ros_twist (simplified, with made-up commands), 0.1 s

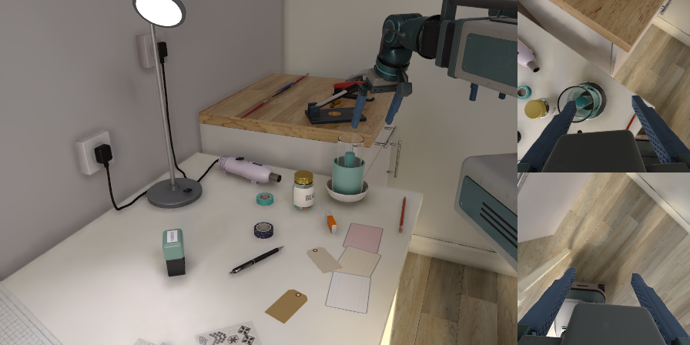R 794 -170 191, 0 0 -100, 0 -100 0, 80. L 601 250 208, 37 6 -93, 14 -99 -1, 80. Camera -338 618 556, 89 -8 -44, -11 -99 -3

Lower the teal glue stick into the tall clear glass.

right_twist: {linear: {x: 0.000, y: 0.000, z: 0.000}, angular: {x: 0.00, y: 0.00, z: 0.00}}
right_gripper: {position: 0.080}
left_twist: {linear: {x: 0.003, y: -0.068, z: 0.056}, angular: {x: 0.09, y: -0.47, z: -0.10}}
left_gripper: {position: 0.080}
